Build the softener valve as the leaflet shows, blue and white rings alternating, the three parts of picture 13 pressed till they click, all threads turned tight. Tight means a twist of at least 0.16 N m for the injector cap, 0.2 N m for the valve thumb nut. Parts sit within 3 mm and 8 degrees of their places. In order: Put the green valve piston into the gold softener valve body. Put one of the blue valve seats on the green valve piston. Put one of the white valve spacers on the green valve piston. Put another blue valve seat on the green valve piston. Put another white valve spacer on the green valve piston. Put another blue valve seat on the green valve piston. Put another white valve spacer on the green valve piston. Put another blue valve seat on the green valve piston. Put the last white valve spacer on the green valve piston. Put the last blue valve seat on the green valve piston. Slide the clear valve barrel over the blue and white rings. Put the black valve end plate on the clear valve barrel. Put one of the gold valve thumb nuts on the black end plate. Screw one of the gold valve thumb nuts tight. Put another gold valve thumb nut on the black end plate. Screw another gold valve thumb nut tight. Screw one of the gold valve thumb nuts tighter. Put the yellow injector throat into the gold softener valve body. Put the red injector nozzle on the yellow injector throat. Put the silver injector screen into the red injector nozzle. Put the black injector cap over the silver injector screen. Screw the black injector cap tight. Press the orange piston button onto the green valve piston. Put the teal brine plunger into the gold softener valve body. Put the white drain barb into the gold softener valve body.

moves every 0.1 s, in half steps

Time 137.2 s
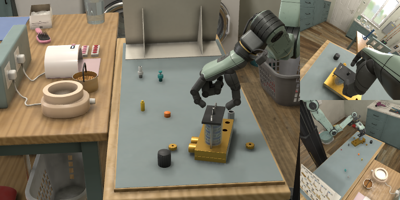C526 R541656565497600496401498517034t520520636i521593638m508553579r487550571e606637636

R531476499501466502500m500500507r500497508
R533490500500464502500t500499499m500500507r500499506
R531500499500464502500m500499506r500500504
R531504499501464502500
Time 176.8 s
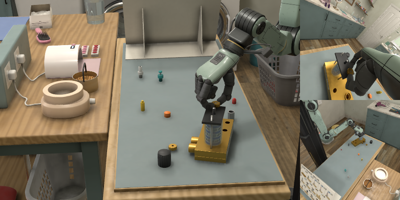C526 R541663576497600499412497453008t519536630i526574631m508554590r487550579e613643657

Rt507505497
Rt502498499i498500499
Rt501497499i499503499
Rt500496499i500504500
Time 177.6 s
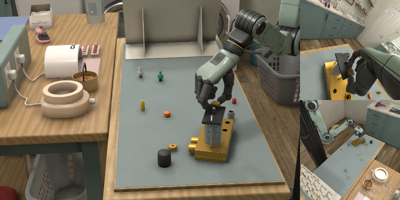C526 R541663576497600500412497453013t512533629i534576631m508554590r486550579e613643657

Rt495504500i505495500
Rt501507500i499493499
Rt505509499i495491498
Rt506508498i495492497
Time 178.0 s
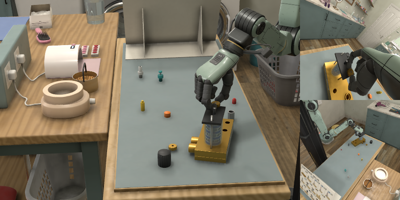C526 R541663576497600500412497453005t510538629i535569631m508554590r486550579e613643657

Rt506506498
Rt506505498i496495497
Rt507505498i496496497
Rt508505498i495496497
Rt509505497
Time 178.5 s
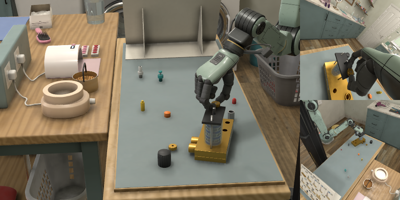C526 R541663576497600499412497453006t513537629i531571631m508554590r486550579e613643657

Rt509505497i495495497
Rt509505497i496494497
Ri497494497
Rt503498499i498500499
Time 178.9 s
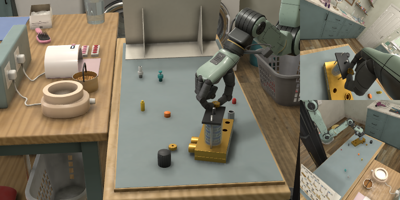C526 R541663576497600499412497453009t521536630i525574631m508554590r486550579e613643657

Rt501498499i499502499
Rt501497499i500504499
Rt499498499i501503500
Rt495499499i506501500
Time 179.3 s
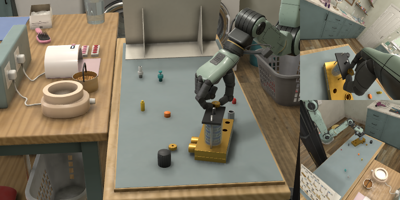C526 R541663576497600499412497453015t522532629i525577630m508554590r486550579e613643657

Rt489501500i510498500
Rt488503500i511496500
Rt492504500i507495500
Rt498506499i501494499
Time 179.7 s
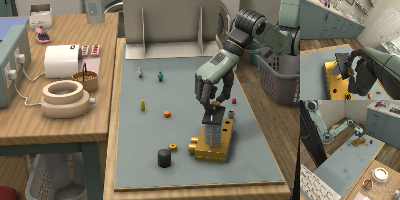C526 R541663576497600500412497453012t510534629i536575631m508554590r486550579e613643657

Rt503508499i496492498
Rt506509498i495491497
Rt506506499i496494498
Rt506506499
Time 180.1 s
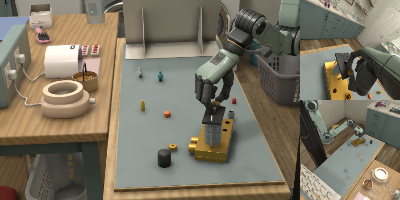C526 R541663576497600499412497453005t511538629i534570630m508554590r486550579e613643657

Rt507505498i496495497
Rt508505498i496496497
Rt509505497i495496497
Rt509505497i495495497
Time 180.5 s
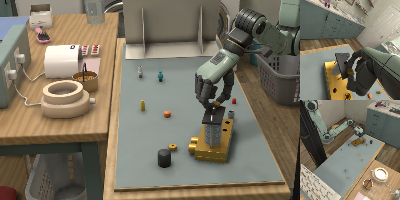C526 R541663576497600499412497453008t515537629i530573631m508554590r486550579e613643657

R499502498t509505497i495494497
Ri496493497
Rt506506497
Rt501498499i498501499
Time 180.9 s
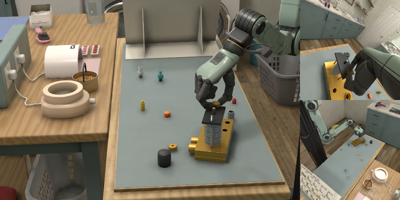C526 R541663576497600499412497453009t522535629i524574631m508554590r486550579e613643657

Rt501497499i500504499
Rt500497499
Rt496498500i504503500
Rt491500500i508499500
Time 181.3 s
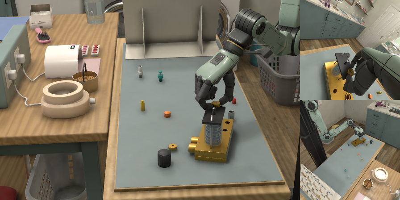C526 R541663575497600499412497453015t519532629i527578630m508554590r486550579e613643657

Rt488502500i511497500
Rt490503500i510495500
Rt496505500i504495500
Rt502508499i498492499
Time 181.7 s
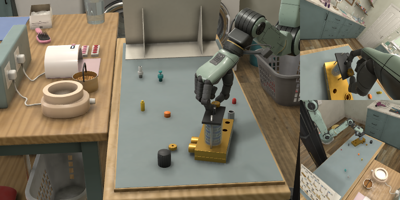C526 R540663576497600500412497453008t509536629i537572631m508554590r486550579e613643657

Rt506510498i495491497
Rt506507499i495493498
Rt506506498
Rt506505498
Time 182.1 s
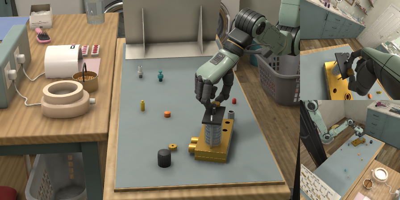C526 R541663576497600499412497453005t511538629i534569631m508554590r486550579e613643657

Rt507505498i496496497
Rt508505498i495496497
Rt509505497i495496497
Rt509505497i495495497
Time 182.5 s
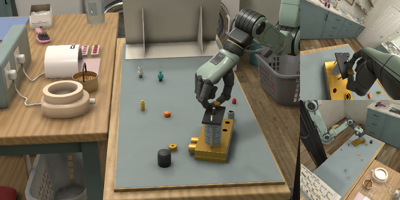C526 R541663576497600499412497453007t516537630i529573631m508554590r486550579e613643657

Rt508505497
Rt507505497i497494497
Rt503498499i498500499
Rt502497499i499503500
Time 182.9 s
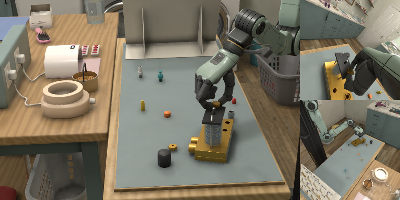C526 R541663576497600499412497453011t521534629i524574631m508554590r486550579e613643657

Rt501497499i500504500
Rt499498500i503503500
Rt493500500i507501500
Rt489501500i511498500
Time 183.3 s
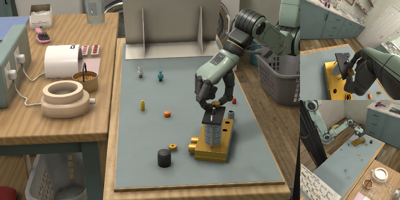C526 R541663575497600499412497453015t517532629i529577631m508554590r486550579e613643657

Rt488503500i511496500
Rt493504499i506495499
Rt499506499i500493498
Rt504509498i495491497
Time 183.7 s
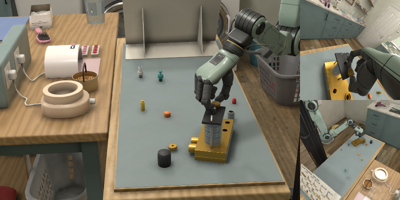C526 R540663576497600500412498453006t509537628i536571630m508554590r486550579e613643657

Rt506509498i495491497
Rt506506499i496495499
Rt506505498
Rt507505498i496496498
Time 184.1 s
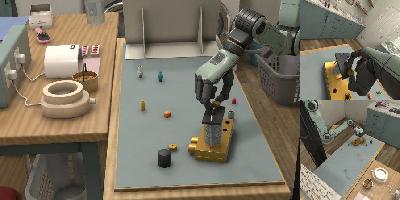C526 R541663576497600499412497453005t511538629i533569631m508554590r486550579e613643657

Rt508505498i496496497
Rt509505498i495496497
Rt509505497i495495497
Rt509505497i495495497
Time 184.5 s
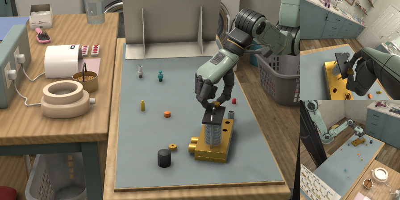C526 R541663576497600499412497453008t517536630i528573631m508554590r487550579e613643657

Rt508505497
Ri498493497
Rt502498499i499501499
Rt501496499i500504500
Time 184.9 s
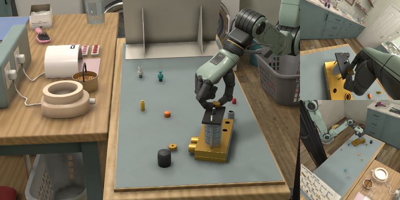C526 R541663576497600499412497453011t522534629i524575631m508554590r486550579e613643657

Rt499497499i501504500
Rt495499500i505502500
Rt490501500i509499500
Rt488502500i511496500
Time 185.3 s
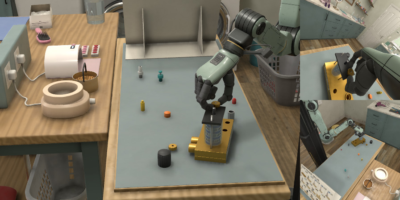C526 R541663576497600500412497453014t514532629i532577631m508554590r486550579e613643657

Rt491503500i508495500
Rt497505499i503494499
Rt503508499i498492498
Rt506510498i495491497
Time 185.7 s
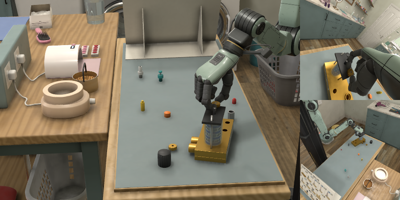C526 R540663576497600500412498453005t510537629i536569630m508554590r486550579e613643657

Rt506507499
Rt506506498i496495498
Rt506505498
Rt507505497i495496497
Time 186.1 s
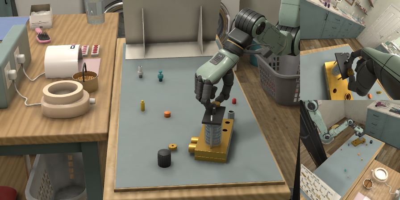C526 R541663576497600499412497453005t512537629i534569631m508554590r486550579e613643657

Rt508505497i494496497
Rt509505497i494496497
Rt509505497i495495497
Rt509505497i497494497
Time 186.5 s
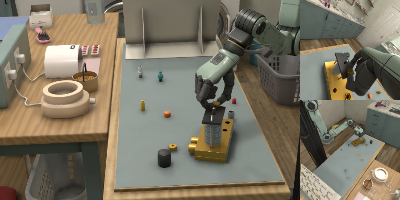C526 R541663576497600499412497453009t518536630i526574631m508554590r486550579e613643657

Ri498493497
Rt503498499i499500499
Rt501497499i500503499
Rt500496499i500504499
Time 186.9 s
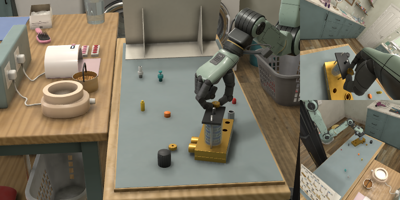C526 R541663576497600499412497453012t522533629i524575630m508554590r486550579e613643657

Rt497498500i503503500
Rt492500500i508500501
Rt488502500i511497500
Rt489503500i510495500
